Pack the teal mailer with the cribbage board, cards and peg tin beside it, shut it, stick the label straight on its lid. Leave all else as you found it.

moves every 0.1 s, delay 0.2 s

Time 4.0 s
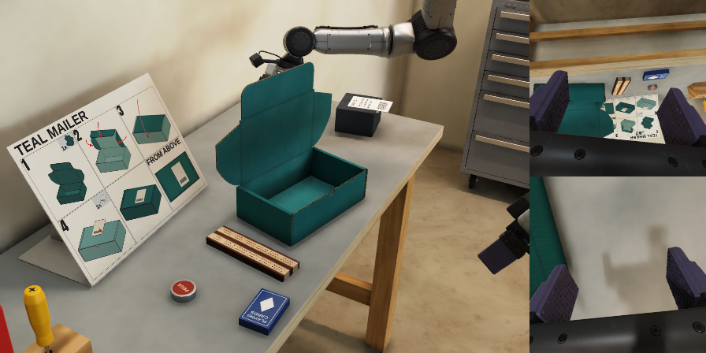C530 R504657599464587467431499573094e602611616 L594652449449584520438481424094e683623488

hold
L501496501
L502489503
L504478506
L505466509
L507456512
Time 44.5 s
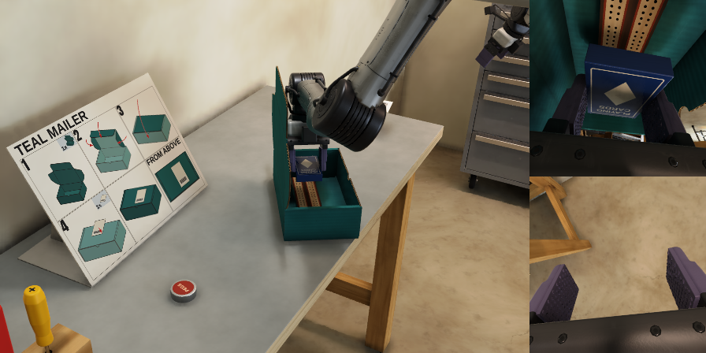C530 R672657701467587536572499570094e690611602 L524674554503594465600500506057e536609492

L500519500
L500512500
L500508500500500500515
hold
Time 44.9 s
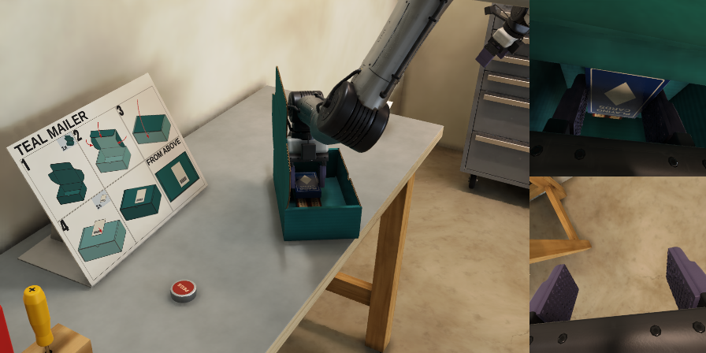C530 R672657701467587536572498570094e690611602 L524684554503594465600500506057e538612495

hold
L500500500
hold
hold
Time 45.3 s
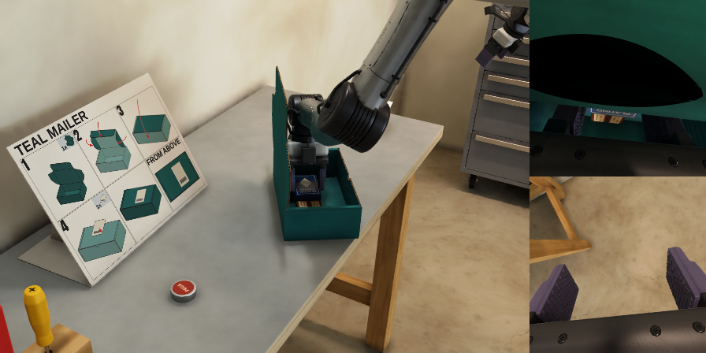C530 R672657701467587536572499570094e690611602 L525686554503594466600500506060e538612496

hold
hold
L500494500
L500486500
L500475499
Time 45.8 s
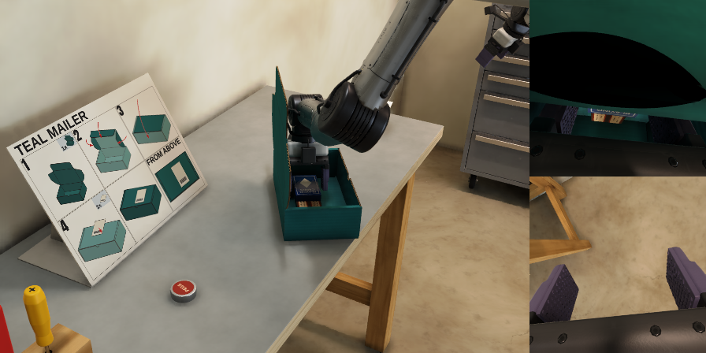C530 R672657701467587536572499570094e690611602 L525686554503594465600500506072e538612496

L501467497500500500508
L502466489500502500500
L505471480500505500500
L509480467499508500500
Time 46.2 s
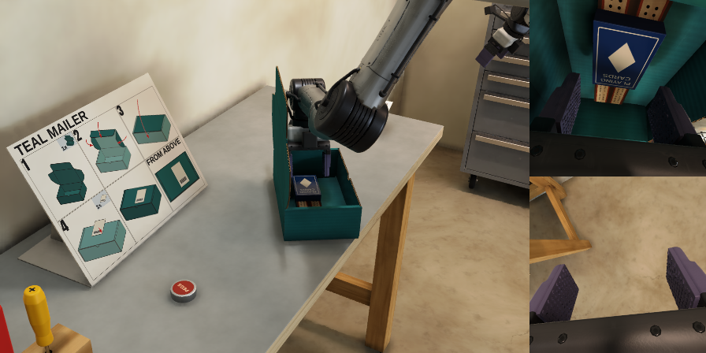C530 R672657701467587536572499570094e690611602 L525674554502594466600500506072e537610492

L513487456499511500500
L514492450499513500500
L515493448499514500500
L514493449499513500500
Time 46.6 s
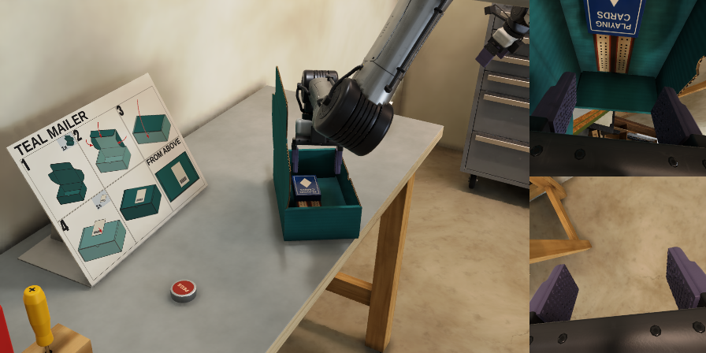C530 R672657701467587536572499570094e690611602 L528666541498594466600500495080e536604478

L514494449500513500500
L514494449500513500500
L515494449499513500500
L514494449499513500500
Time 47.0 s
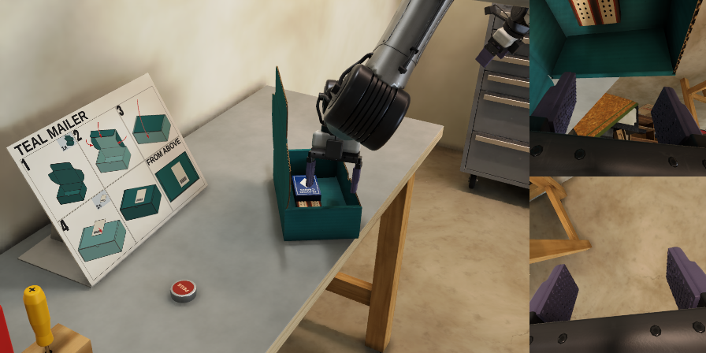C530 R672657701467587536572499570094e690611602 L535663516490594467596501473080e537591459

L513494449500513500500
L509494453500513500500
L505495457499514500500
L497498462499514500500
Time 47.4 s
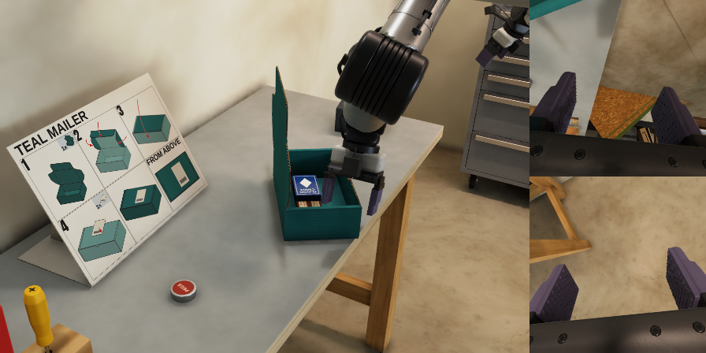C530 R672657701467587536572499570094e690611602 L541660495483593469589501455080e538574444

L489500467500513501500
L479502474500513501500
L472503480500513500500
L463505486499513500500
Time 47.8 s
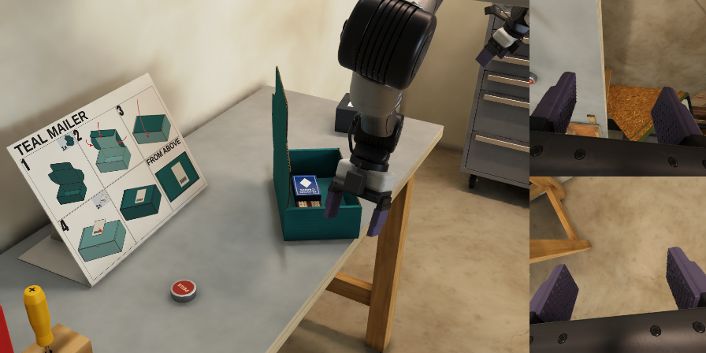C530 R672657701467587536572499570094e690611602 L538660479476593472578501437080e537559437

L457507490499513500500
L451508495500513500500
L448509497500513501500
L447509498500513501500
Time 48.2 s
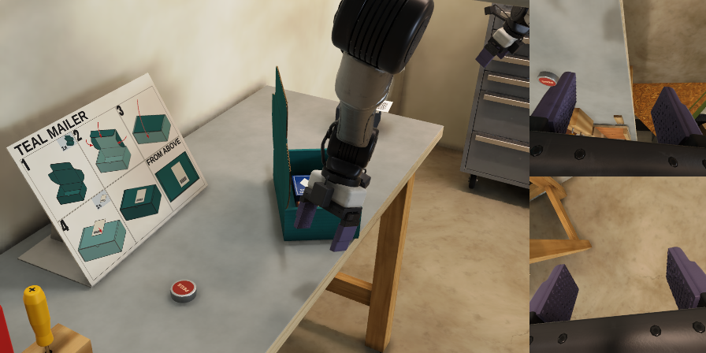C530 R672657701467587536572499570094e690611602 L522663474471593477564500423080e535553437

L447509498500513500500
L446509498500513500500
L446509498499513501500
L447509499499513501500
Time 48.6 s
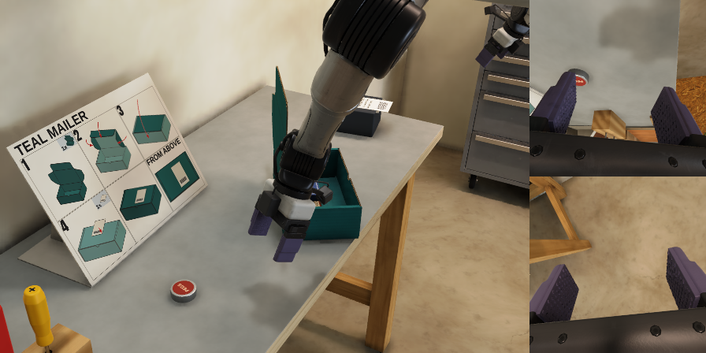C530 R672657701467587536572499570094e690611602 L499667472467593483548500412080e533555439

L448509498500513501500
L449510498500513501500
L453513498500512500500
L465521499500508500500
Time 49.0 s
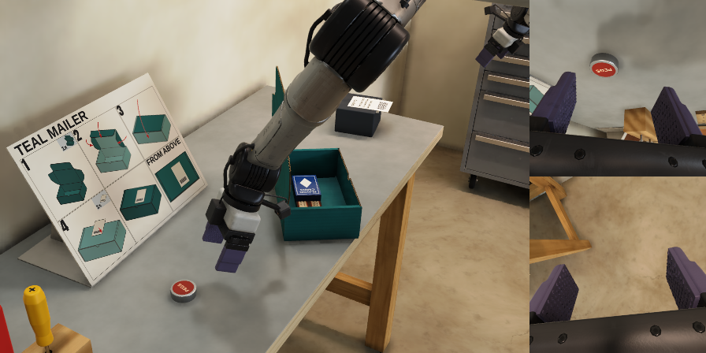C530 R672657701467587536572499570094e690611602 L476671472463592489530500405080e529561444

L478526499499504501500
L490525499499502500500
L495519499
L498510498
